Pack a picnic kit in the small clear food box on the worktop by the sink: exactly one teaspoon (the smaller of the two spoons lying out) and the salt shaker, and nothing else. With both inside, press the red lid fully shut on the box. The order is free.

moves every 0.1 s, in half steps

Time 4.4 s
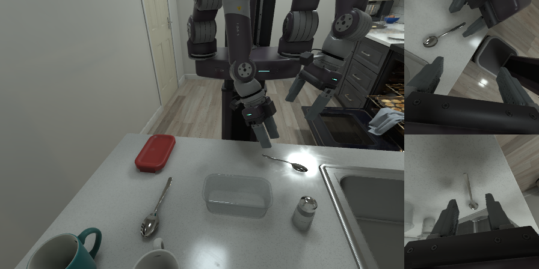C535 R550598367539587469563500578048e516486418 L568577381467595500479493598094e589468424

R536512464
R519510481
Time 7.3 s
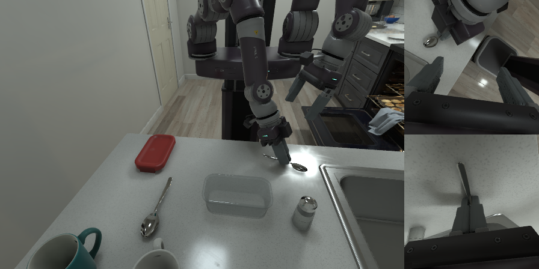C535 R559610359538587468563500577005e524501411 L568577381467595500479493598094e589468424

R490426495498494500500
R469412478498482500500
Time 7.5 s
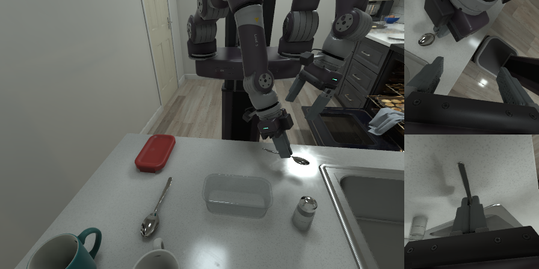C535 R557601358539587469561501579005e522495413 L568577381467594500479493598094e589468424

R445422461498472502500
R422442445498470502500
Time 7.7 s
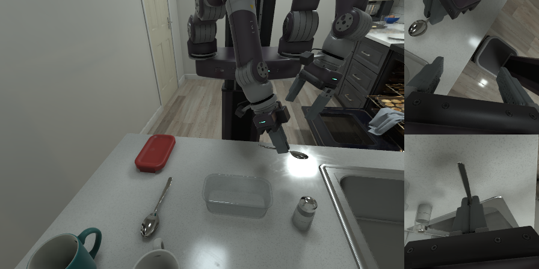C535 R551593353542587473552502586005e517491413 L568577381467594500479493598094e589468424

R412460436496472502500
R408472434496474502500
